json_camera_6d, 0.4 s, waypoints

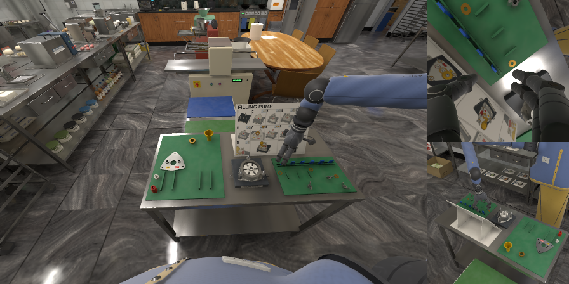R 371 75 795, -3 74 67, -63 51 -59, 70, tips 0 -53 177, 15 39 178, -15 39 178. Base. Camera 723, -1 -68 -73
{"arm": {"position": [0.371, 0.075, 0.795], "rotation": [0.778, 0.440, -0.448, -0.627, 0.507, -0.591], "gripper": 0.070, "thumb": [0.000, -0.053, 0.177], "index": [0.015, 0.039, 0.178], "middle": [-0.015, 0.039, 0.178]}, "base": [0.000, 0.000, 0.000]}

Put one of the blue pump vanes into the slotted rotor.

{"arm": {"position": [0.376, 0.083, 0.807], "rotation": [0.776, 0.441, -0.451, -0.630, 0.509, -0.586], "gripper": 0.035, "thumb": [0.000, -0.035, 0.177], "index": [0.015, 0.020, 0.178], "middle": [-0.015, 0.020, 0.178]}, "base": [0.000, 0.001, 0.000]}
